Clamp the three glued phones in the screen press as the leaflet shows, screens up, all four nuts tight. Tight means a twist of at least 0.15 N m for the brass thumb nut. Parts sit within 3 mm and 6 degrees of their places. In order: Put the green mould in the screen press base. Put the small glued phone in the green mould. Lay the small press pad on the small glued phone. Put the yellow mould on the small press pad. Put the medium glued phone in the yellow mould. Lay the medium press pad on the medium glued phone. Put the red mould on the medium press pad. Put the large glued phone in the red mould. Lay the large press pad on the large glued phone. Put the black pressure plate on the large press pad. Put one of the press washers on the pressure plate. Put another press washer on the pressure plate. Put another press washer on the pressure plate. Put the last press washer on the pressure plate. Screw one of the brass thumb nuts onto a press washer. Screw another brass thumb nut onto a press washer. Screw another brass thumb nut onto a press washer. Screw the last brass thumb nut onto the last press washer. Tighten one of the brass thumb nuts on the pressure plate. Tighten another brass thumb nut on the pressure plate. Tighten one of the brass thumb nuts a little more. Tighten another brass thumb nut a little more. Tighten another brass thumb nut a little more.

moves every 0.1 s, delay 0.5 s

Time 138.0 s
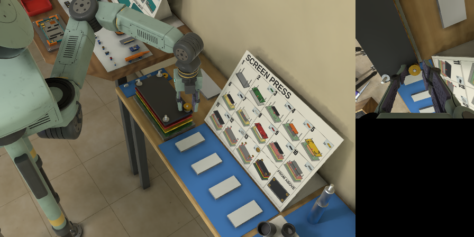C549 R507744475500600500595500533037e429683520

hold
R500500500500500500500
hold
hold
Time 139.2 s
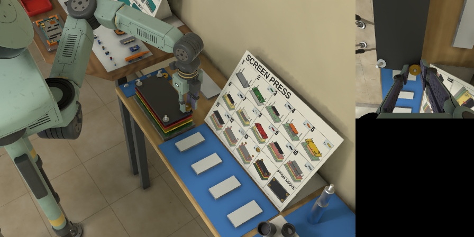C549 R507744475500600500581500559026e428680519

R500500500500558500500
R500500500500558500500
R500500500500557500500
R500500500500557500500
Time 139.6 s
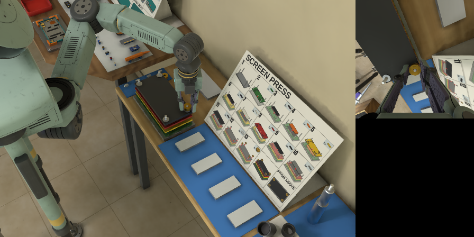C549 R507744475500600500599500489026e430687521

R500500500500558500500e499502501
R500500500500558500500
R500500500500557500500e499498500
R500500500500557500500e498497500
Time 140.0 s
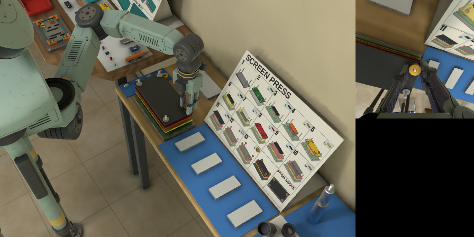C549 R507744475500600500559500419026e432696523

R500501500500557501500
R500501500500558501500e501501500
R500501500500558500500e500497499
R500501500500558500500
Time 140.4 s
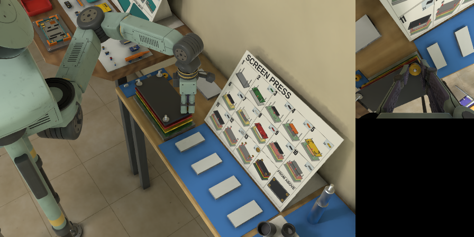C549 R507744475500600500478500402026e432697523

R500500500500558500500e499498500
R500500500500557500500e499498500
R499500500500558500500
R499500500500557500500e501499499
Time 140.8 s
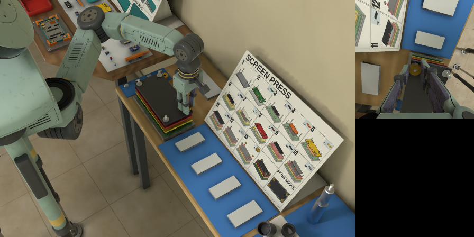C549 R508744475500600500413500450026e432697523

R500500500500558500500e498497500
R500500500500558500500e500500500
R500500501500558500500e498497500
R500500501500557500500
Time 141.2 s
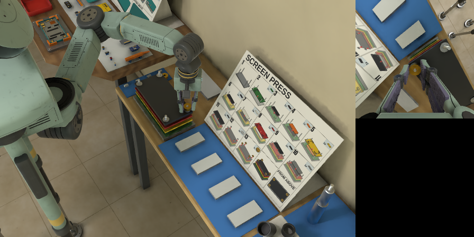C549 R508744475500600500405500531026e433698523

R500500501500556500500
R500500501500547500500
R500500501500532500515
R500500501500507500511
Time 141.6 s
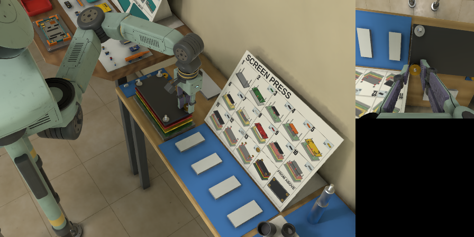C549 R508744474500600500459500591026e432697523

R500500501500482500500
R500501500500462500500
R500501500500449500500
R500500500500443500500
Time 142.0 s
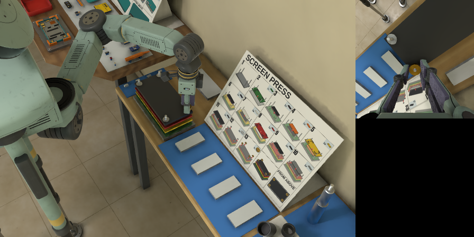C549 R507744474500600500520500598026e433700523

R500499500500442500500e494478496
R500500500500442500500
R500500500500443500500
R500500500500443500500
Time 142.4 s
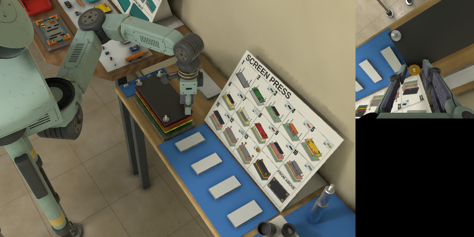C549 R508744475500600500479500598037e432697523

R500499500500442500500
R500499500500442500500e498494499
R500500500500443500500e499498500
R500501500500443500500e499501501
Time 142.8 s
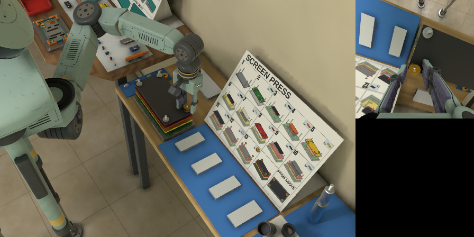C549 R508744475500600500413500549037e430689521

R499500500500442500500e499500500
R500499500500442499500e499498499
R500500500500443500500e500501500
R500500500500441500500
